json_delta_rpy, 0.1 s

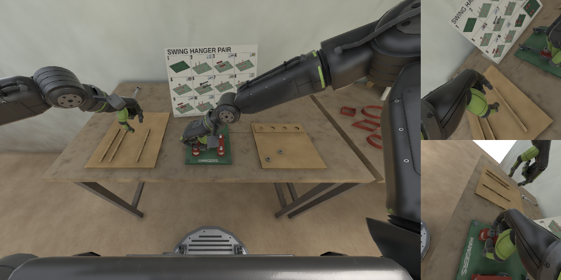R 416 54 38, 1 -1 -100, 26 96 -1, 14, tips 17 26 107, 17 68 108, 6 43 74, -10 40 66, -21 39 59. L 466 267 113, 0 0 -100, -97 26 0, 22, tips 15 -21 124, 15 -72 125, 7 -44 74, -10 -40 66, -21 -39 59. Base. Head 0 50. Camera 99 2 463, 64 0 -77, 0 -100 0

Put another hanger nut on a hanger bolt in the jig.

{"right": {"position": {"x": 0.1, "y": -3.0, "z": 10.0}, "rotation": {"roll": 0.0, "pitch": 0.0, "yaw": -0.5}, "grip": 0.16}}
